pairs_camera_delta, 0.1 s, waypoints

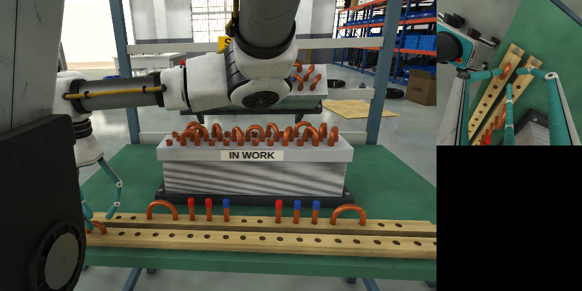R -283 168 645, 3 93 36, 9 -36 93, 38, tips 0 -26 199, 22 13 200, -22 13 200. Base. Camera 405, -3 -93 -36

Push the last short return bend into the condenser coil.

position x=+0 y=+4 z=+1
